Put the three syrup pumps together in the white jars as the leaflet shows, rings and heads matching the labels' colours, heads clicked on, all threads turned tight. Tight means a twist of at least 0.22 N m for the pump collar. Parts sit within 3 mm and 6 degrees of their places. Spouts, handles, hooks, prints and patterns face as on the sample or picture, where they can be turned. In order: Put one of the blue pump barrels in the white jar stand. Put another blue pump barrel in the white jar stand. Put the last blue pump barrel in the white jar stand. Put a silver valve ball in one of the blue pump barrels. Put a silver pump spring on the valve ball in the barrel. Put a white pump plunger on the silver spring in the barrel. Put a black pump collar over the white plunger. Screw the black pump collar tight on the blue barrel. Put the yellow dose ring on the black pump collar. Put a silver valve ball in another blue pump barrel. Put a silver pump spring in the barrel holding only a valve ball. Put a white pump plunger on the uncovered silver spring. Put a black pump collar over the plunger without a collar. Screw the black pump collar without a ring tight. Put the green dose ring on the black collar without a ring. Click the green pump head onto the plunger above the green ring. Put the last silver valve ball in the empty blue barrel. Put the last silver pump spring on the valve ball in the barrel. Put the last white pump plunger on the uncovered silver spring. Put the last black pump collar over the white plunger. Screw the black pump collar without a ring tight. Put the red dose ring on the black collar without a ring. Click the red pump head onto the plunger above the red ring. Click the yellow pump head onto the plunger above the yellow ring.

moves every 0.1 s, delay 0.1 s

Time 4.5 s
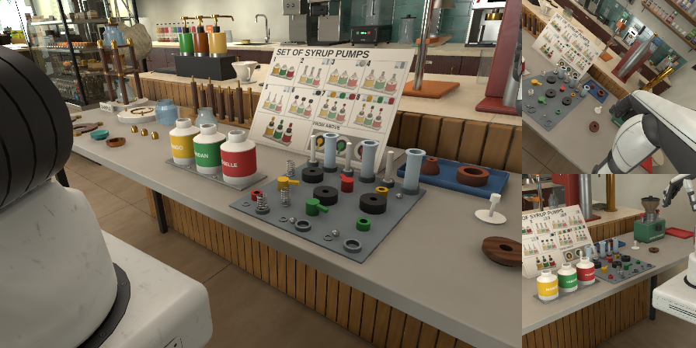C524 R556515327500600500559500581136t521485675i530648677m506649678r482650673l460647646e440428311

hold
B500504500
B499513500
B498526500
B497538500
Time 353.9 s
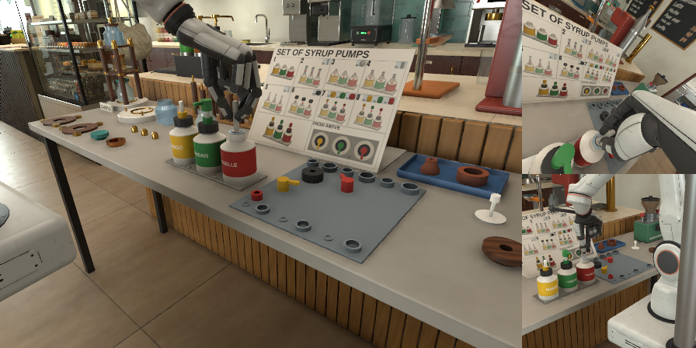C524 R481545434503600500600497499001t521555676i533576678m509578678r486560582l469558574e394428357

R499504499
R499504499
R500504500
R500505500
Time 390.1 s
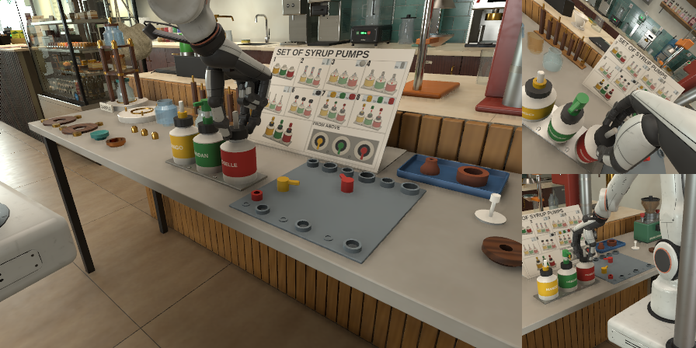C524 R481554434499600500565501576040t522536676i533599678m509597678r486560580l469559572e399428355

R499500499499510499500
R499500499500509500500
R499500499500509500500
R499500499500509500500
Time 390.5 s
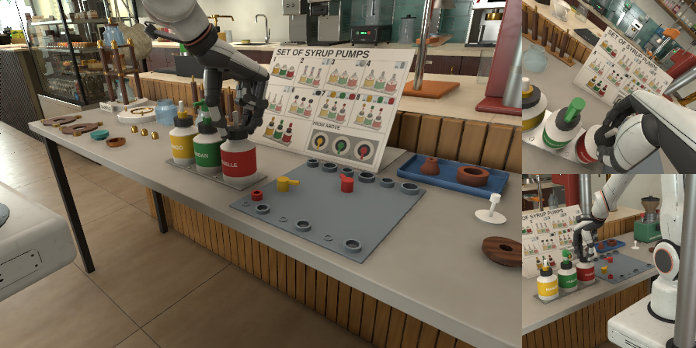C524 R481554434499600500576501565040t521536676i533599678m509597678r486560580l469559572e397428355

R499500499500509500500
R499500499499510500500
R499500499499510500500
R499500499500509500500
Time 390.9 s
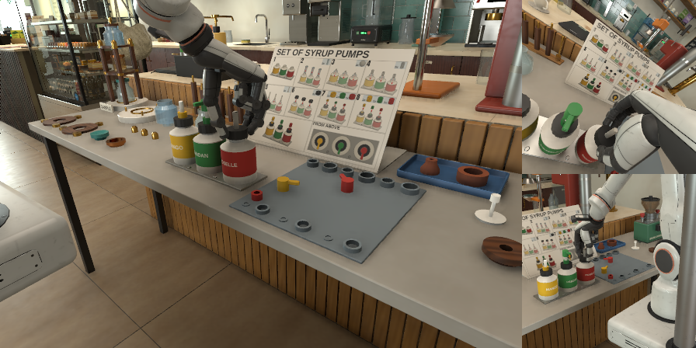C524 R481554434499600500584501554040t521536676i533599678m509597678r486560580l469559572e396427355

R499500499500509500500
R499500499499509500500
R499500499499513500500
R499500499500522500500
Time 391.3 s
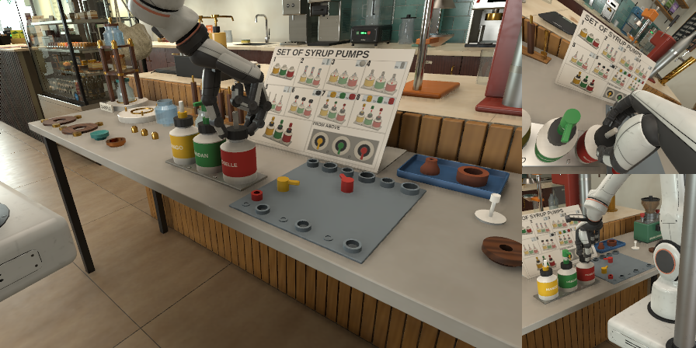C524 R481554434500600500591500542040t521536676i533599678m509597678r486560580l469559572e396428356

R499500500500529500500
R499500500500533500500
R500500500499538500500
R500500500499545500500
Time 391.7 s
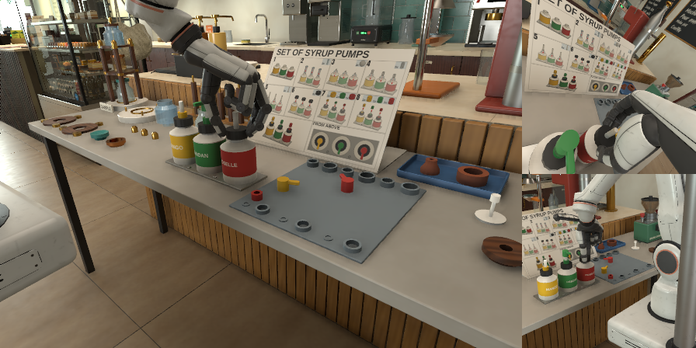C524 R481554434500600501600500503040t522536676i533599678m509597678r486560580l469559572e398428361

R500500501499549501500i500494499m499493498r499501499
R500500501500551501500
R500500500499552501500
R501500500499553501500
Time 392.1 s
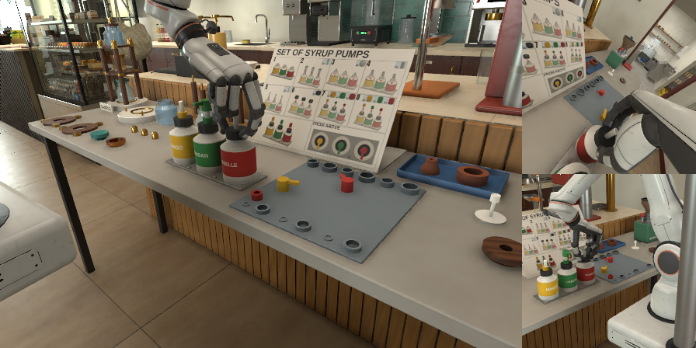C524 R481554434501600501578500437040t521535676i534598678m508596678r485561579l469560572e406434377

R501500500500552501500
R501500500500552501500
R501500500500552502500
R501500499501552501500
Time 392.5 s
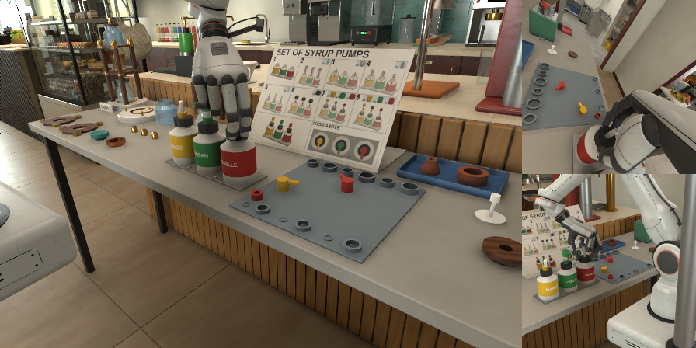C524 R481554434502600500519500402040t520535676i534598678m508596678r485561579l469560572e418446391

R501500499501552501500
R502500499502552501500t503513498i499495499m500494499
R502500499502545501500t501505499i500498499m500498499
R501500498502535501500t500499500i500501500m500500499
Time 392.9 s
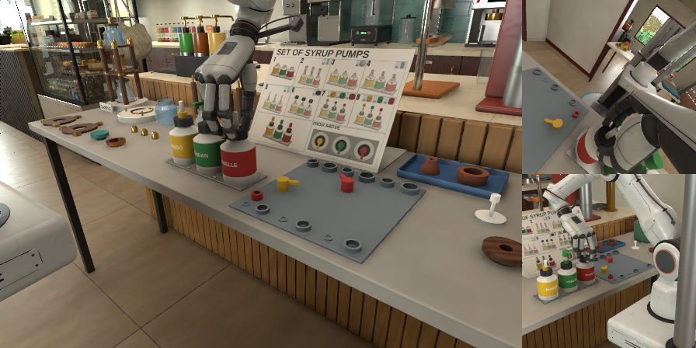C524 R481555435501600499435500424040t520536676i534598678m508597678r485561579l469560572e431455393

R501500499502522501500t500499500m500501500
Rt501498500i500502500m500501500
Rt501498500i500503500m500502500
R500499500501499500500t501496500i500504500m500503500
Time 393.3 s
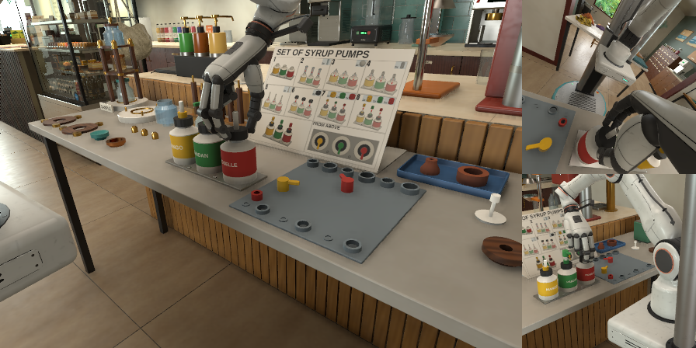C524 R482555434500600499413500451044t519533676i534599678m508599678r485561579l469560572e436456390

R500499499501489500500i500502500m500504500
R499499500501476500500m500502500
R498499500500463500500m500501500r500499502l500499502
R498499500499453500500i500501500r501495505l499500505
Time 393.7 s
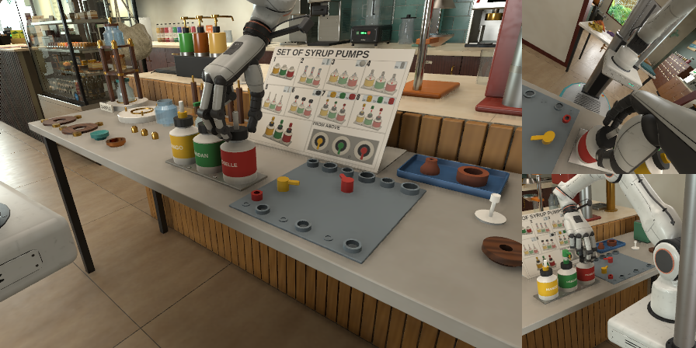C524 R482555434500600500419500441051t520530676i534603678m508603678r485561579l469560572e434456391

R498499500499448499500t501500500r501497508l500498505
R498499500500447499500m501501500r501499505l501497508
R498498500500448500500r500500504l502497505
R499498500499448500500r499500503l501500502
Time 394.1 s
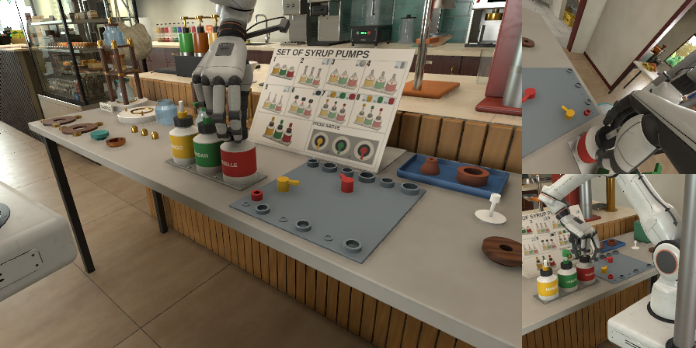C524 R481555434500600501486501401052t521530676i534604678m508603678r486557587l468557579e423449392

R499498499499447499500r499500503l501500502
R498498499500448499500r500500503
R498498499500449499500r500500503
R499499499500448499500r500500503l501499502
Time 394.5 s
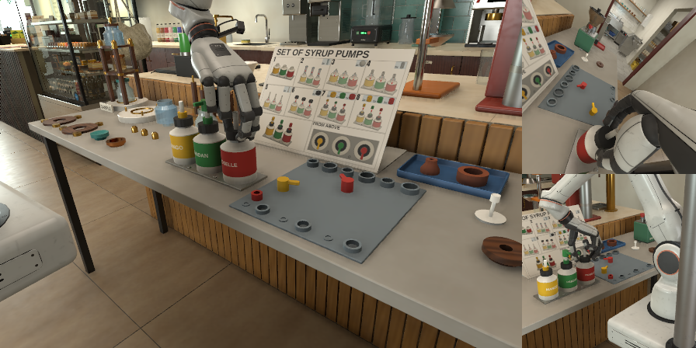C524 R481555434499600500561501421052t521530676i534604678m509604678r486557591l470556583e410438382

R499499498501449499500
R498498498501452500500l500500501
R498498498501456499500
R499498498501461499500
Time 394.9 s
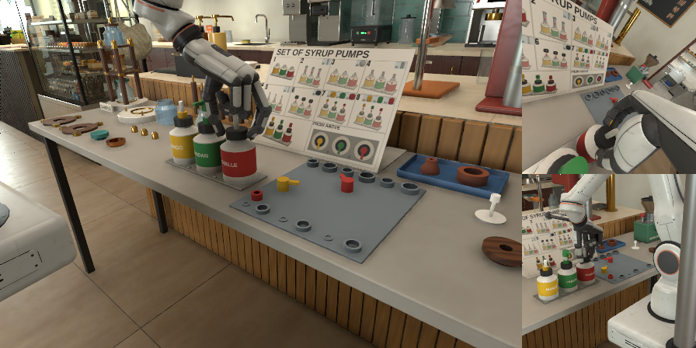C524 R481555434499600499599501485052t521530676i534604678m509604678r486557593l470555585e400430366

R499499499501465500500
R500499499501473500500
R500498499502483500500
R500498499502489500500
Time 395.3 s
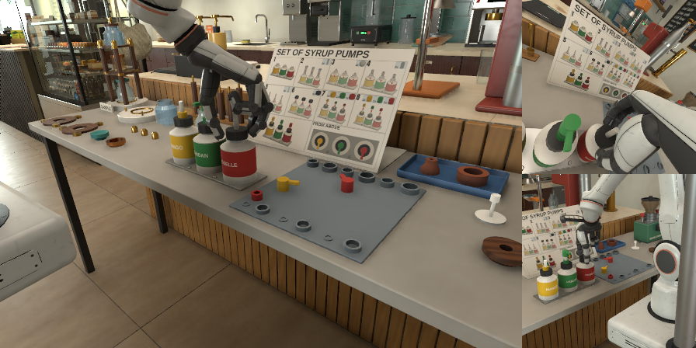C524 R481555434499600498593501537053t521530676i534604678m509604678r486557594l469556585e397428357

R500498499501491500500
R500500499500491500500
R500500499500492500500
R500500499501491500500
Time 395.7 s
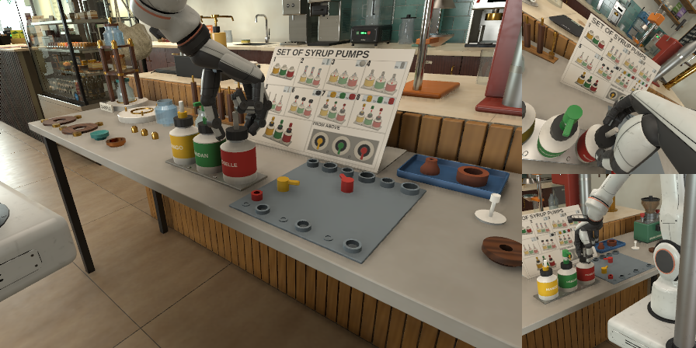C524 R481555434499600499586501551053t521530676i534604678m509604678r486557594l469556585e396428356

R500499499501491500500
R500499499500492500500
R500499499500492500500
R500500499500491500500
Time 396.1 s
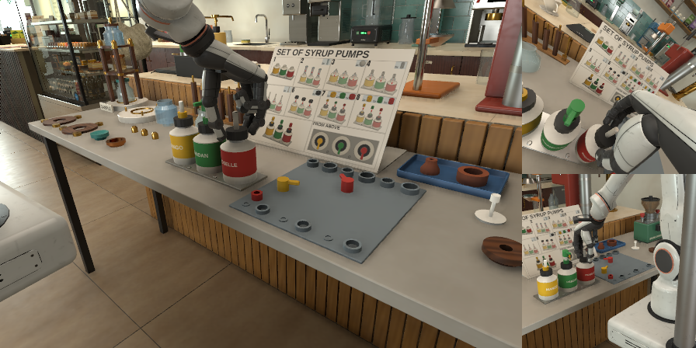C524 R481555434500600499578501562053t521530676i534604678m509604678r486557594l469556585e397428355

R500500499500490500500
R500499499501490501500
R500499500501489501500
R500499500500489500500
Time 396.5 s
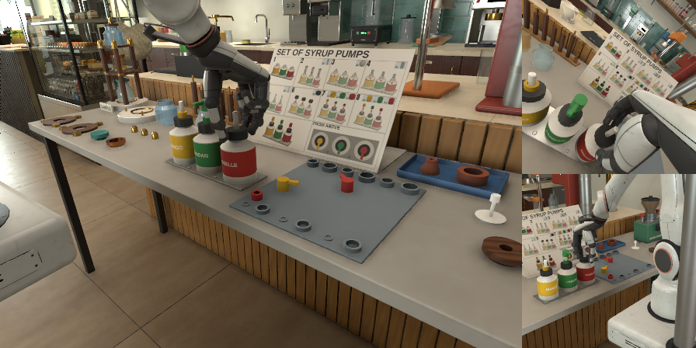C524 R481555433499600499569501573053t521530676i534604678m509604678r486557594l469556585e398428355

R500499500500489500500
R500499500501488500500
R500499499501488500500
R500499499500488500500
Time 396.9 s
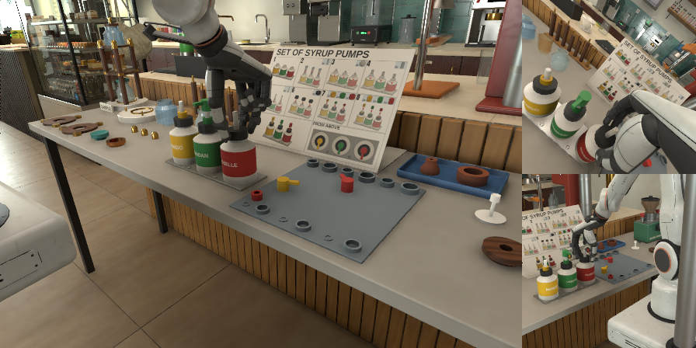C524 R481555434499600499555501584053t521530676i534604678m509604678r486557594l469556585e400428356

R500499499500489500500
R500500500500487500500
R500500499500477500500
R501500499500467501500
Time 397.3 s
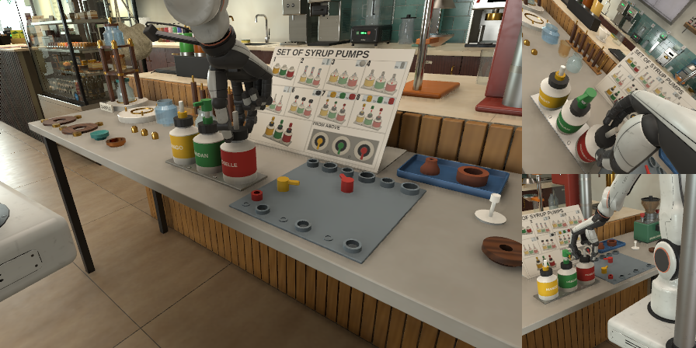C524 R481555434500600499538501592053t521530676i534604678m509604678r486557594l469556585e403429357

R501500499500460501500
R501500500500454501500
R501500499500450501500
R500500499500449502500
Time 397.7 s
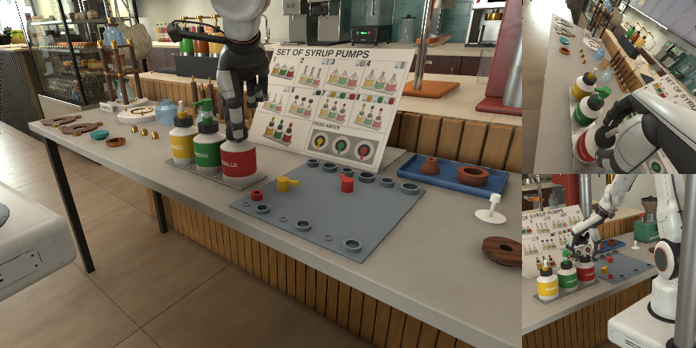C524 R481555434501600500479501598053t521530676i534604678m509604678r486557594l469556585e417433362

R500500499499452502500t500504500i500496500m500496500
R500501500499459501500m500495500
R500501500499471501500t500504500i500496500m500495500
R500500499498486501500t500504500i500496500m499500500
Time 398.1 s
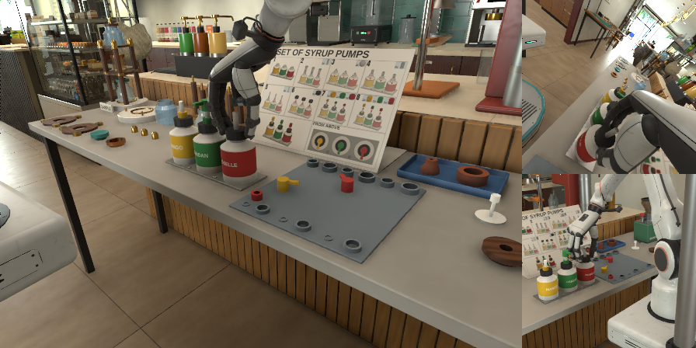C524 R482554434501600501425500566048t521532676i534601678m509602678r486557594l469556585e431443371

Ri500501500m500501500
R500500499499500501500t500499500
R500500499t501503499i499497499m500496499r500500499l501500499
Rt501509498i499494499m500493498r500500496l501500496
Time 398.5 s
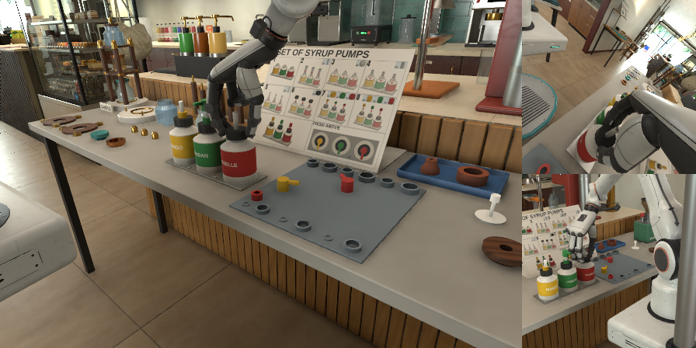C524 R482555434500600500414500551044t521535677i534601678m509601678r486557594l469556585e433445374

Rt501514497i499492499m500492498
Rr500500496l501501496
R499499499500505500500i499493499m500493498r500500496l501501496
R499499499500517500500r500501496
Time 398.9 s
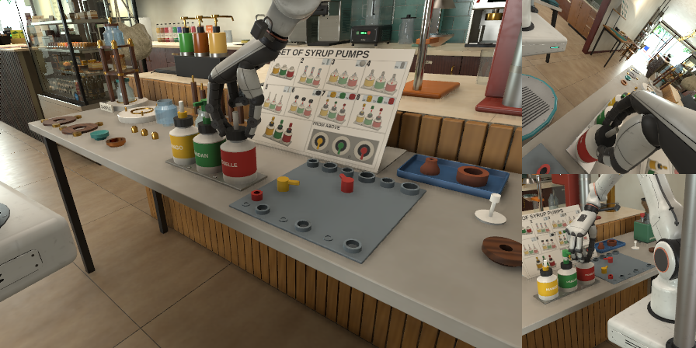C524 R482555434500600500414500551041t521536676i534599678m509599678r486557590l470556581e434446374

R499499498500530499500r500501496l500501497
R499499498500542499500r500501496l500501497
R499499498500550499500
R499499498501553499500r499501497l500501497
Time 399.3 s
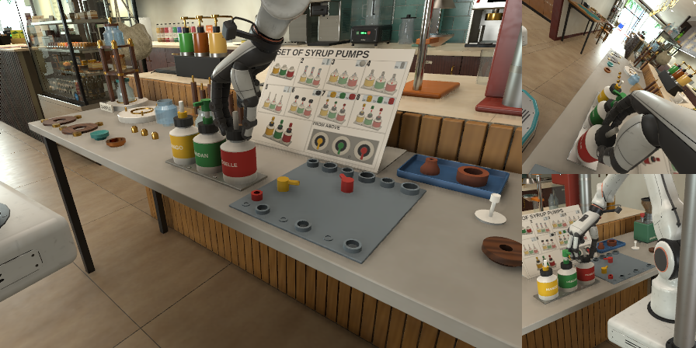C524 R482555434499600499442501581041t521536676i534599678m509599678r486558584l470558576e427439368

R498499499501550498500
R498499498500545498500r499502498l500501498
R498499499500540498500
R499499499500532498500
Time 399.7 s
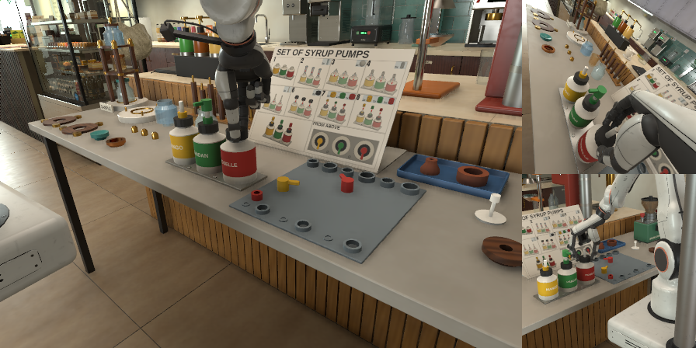C524 R481555434498600499513501599041t521536676i534599678m509599678r486559581l469559573e410431359

R499499499500520498500r500502498
R499499499500513498500
R499499499500511499500
R499499499500511500500
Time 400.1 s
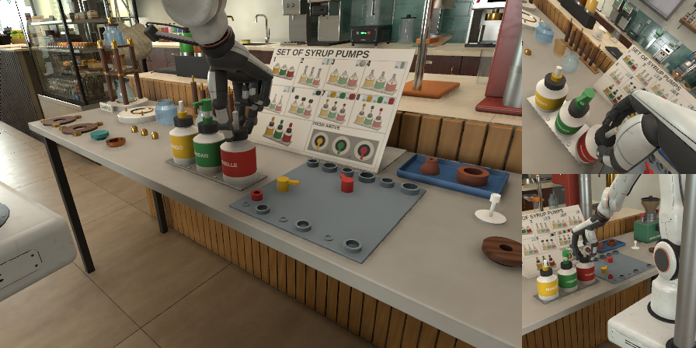C524 R481555434499600500547500588041t521536676i534599678m509599678r486561579l469559573e402428356

R500499499499511500500
R500499499499511499500
R499499499500511499500
R499499499500511500500
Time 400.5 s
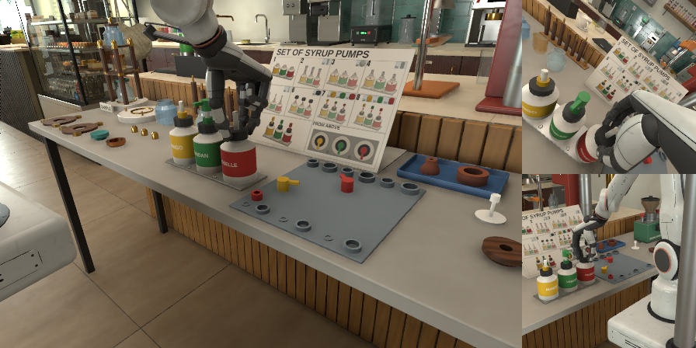C524 R481555434499600500562501579041t521536676i534599678m509599678r486561579l469559573e399428356

R500499499499511500500
R500499499499510500500
R499499499500509500500
R500499499500509500500
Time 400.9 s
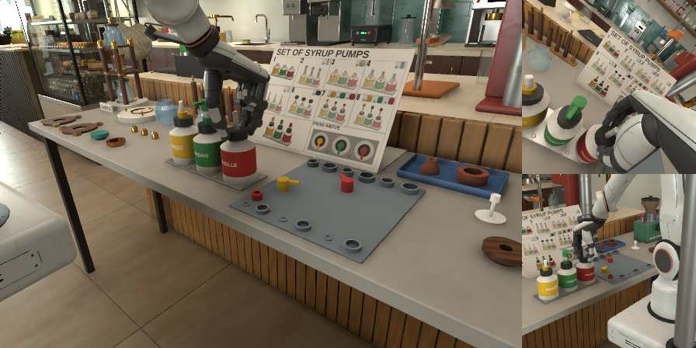C524 R481555434499600499572501569041t521536676i534599678m509599678r486561579l469559573e398428355

R500499499500509500500
R499499499500509500500
R499499499500509500500
R500499499499510500500
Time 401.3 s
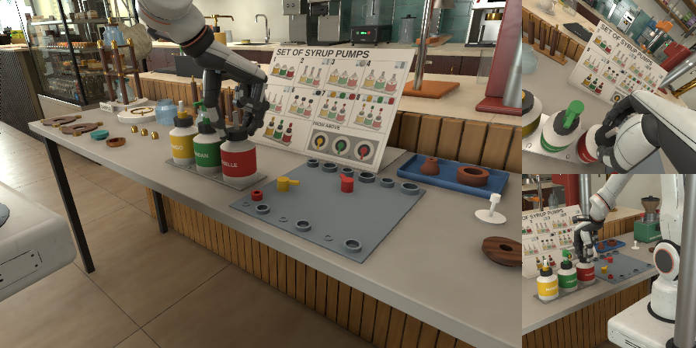C524 R481555434499600500582501557041t521536676i534599678m509599678r486561579l469559573e397428355

R500499499499510500500
R500499499500509500500
R500499499500509500500
R500499499500511500500
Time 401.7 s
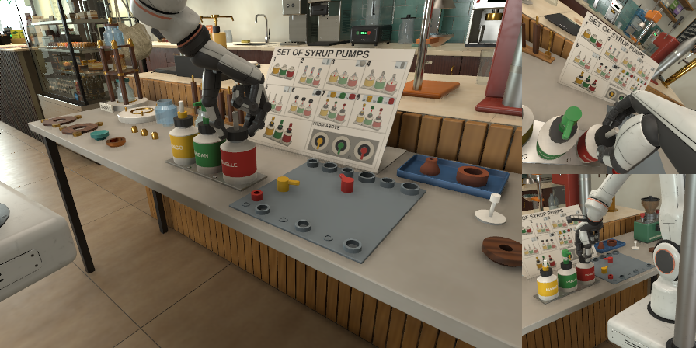C524 R481555434499600500589501545041t521536676i534599678m509599678r486561579l469559573e396428356

R499499499499519500500
R500499500499528500500
R500499500500533499500
R500499500500539499500
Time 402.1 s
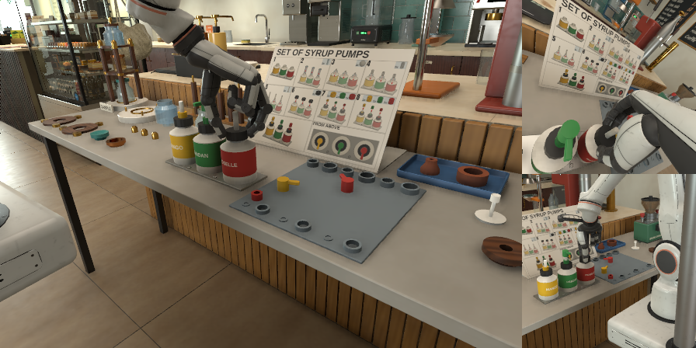C524 R481555434499600500598501518041t522536676i534599678m509598678r486561579l469559573e397428359

R500499500499544500500
R501499500499549501500
R501499500499551501500
R500499500499552501500
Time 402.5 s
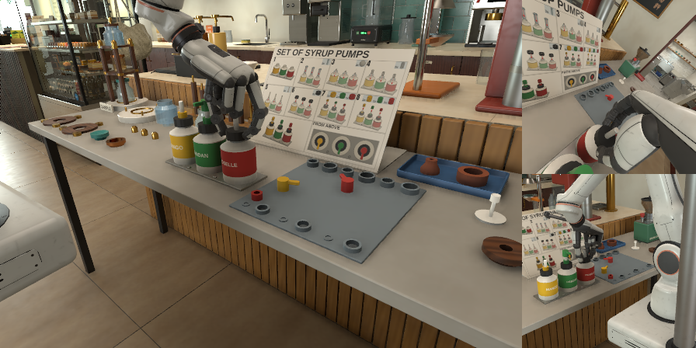C524 R481555434500600501589500455041t521535676i534598678m509597678r486561579l469559573e403432372

R501499500500551501500
R501499499500552501500
R501499499500552501500
R501500499500552502500t505515497i500496499
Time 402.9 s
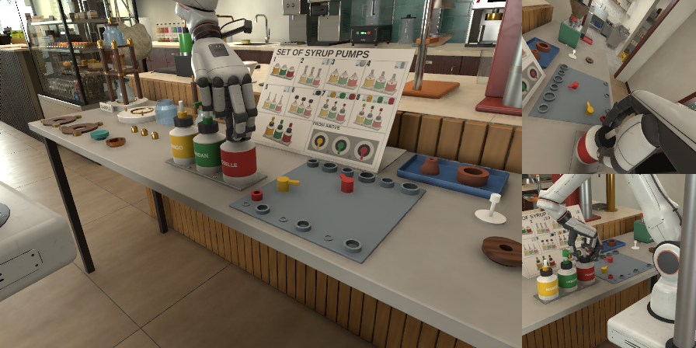C524 R481555434501600500530500405041t518535676i534597678m509598678r486561579l469559573e415443388

R501500499501551502500
R502500499501552501500t511514498i499495499m499496499
R501501499502553501500
R503500498502547501500t513514498i498494499
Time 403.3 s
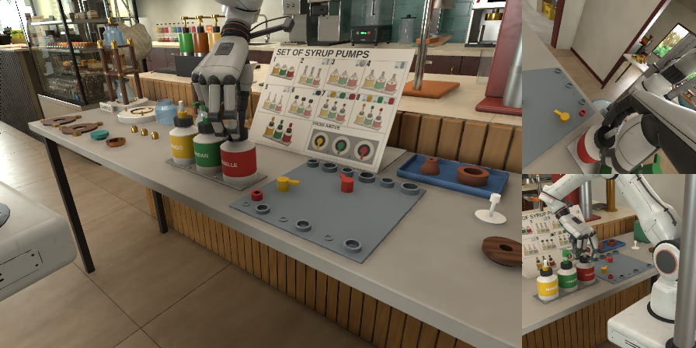C524 R481555435501600499454500411039t514536676i535598678m509597677r486561579l469559573e428454394

R501500498502537501500
R501500497502523501500
R500500499502510501500t505513497m500493498
hold
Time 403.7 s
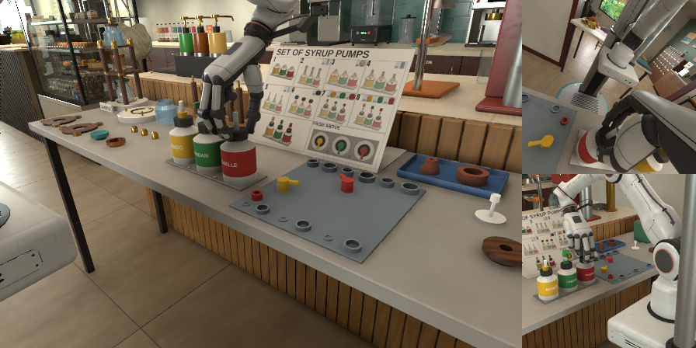C524 R482555434501600498414500449040t521536676i534597678m508599678r486561579l469559573e435456391

hold
Rt504508498i499497499m500495499
Rt501502500i500499500m500499500
Rt500499500i500501500m500501500
Rt500499500i500501500m500501500
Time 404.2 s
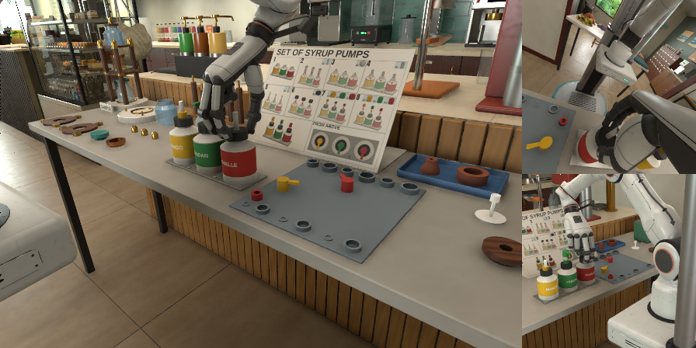C524 R482555434500600499413500450041t520536676i534598678m509599678r486561579l469559573e436456390

Rt500498500i500502500m500502500
Rt500498500i500502500m500503500
Rt500495500i499504500m500504500r500499502l500499502
Rt501496500i499504500m500502500r501495505l501498505
Rt501497500r500497508l500498504
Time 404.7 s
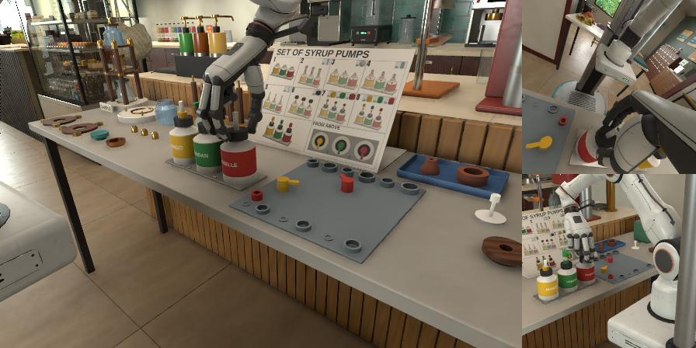C524 R482555434500600500413500451050t520531676i534602678m509604678r486560581l469558574e436456390

Ri500501500r500499505l501498507
R499496499r500500504
R500488498499500500500r500500503l501499506
R500479498r500500503l501500503
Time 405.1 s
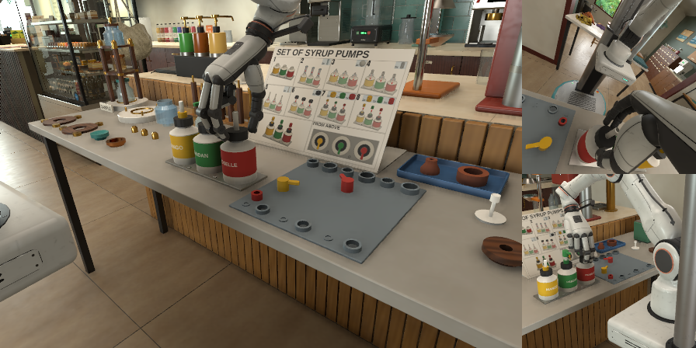C524 R482554434500600499413500451053t521530676i534604678m509604678r486557588l469556581e436456390

R499471499r500500503l501500502
R500469498t500503500i500496500m500495500r500500504
R501473495499498499500t500509500i500490500m500490500l500500501
R502482490499495500500t500502500i500499500m500499499
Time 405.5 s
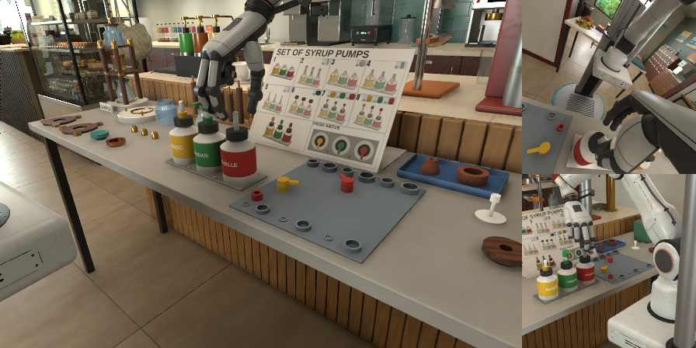C524 R482543434500600499413500451051t521530676i534603678m509603678r486557592l470555584e434453388

R504492483500487500500i500499500m500499500
R506502478500479500500t500502500i500496500m500496500
R505507479499472500500t500503500i500495500m500495500
R504510481499469500500t500504500i500495500m500496500
